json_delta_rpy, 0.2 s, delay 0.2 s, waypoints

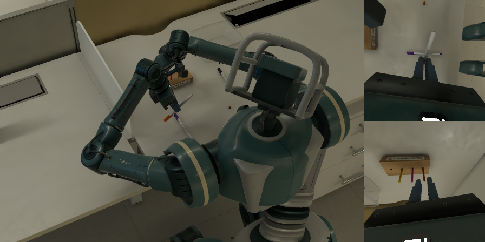R 610 10 86, 38 9 -92, -23 97 0, 16. L 414 63 112, -9 -40 -91, -98 18 1, 8. Base. Camera -682 635 1466, 58 -31 -76, -47 -88 0

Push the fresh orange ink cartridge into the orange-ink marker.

{"right": {"position": {"x": 0.0, "y": -0.1, "z": -0.2}, "rotation": {"roll": 0.3, "pitch": 0.4, "yaw": 0.0}, "grip": 0.00}, "left": {"position": {"x": 0.2, "y": -0.2, "z": -0.1}, "rotation": {"roll": 0.0, "pitch": -0.1, "yaw": -0.3}, "grip": 0.00}, "base": {"forward": 0.1, "left": -0.2, "turn_left": 0.0}}
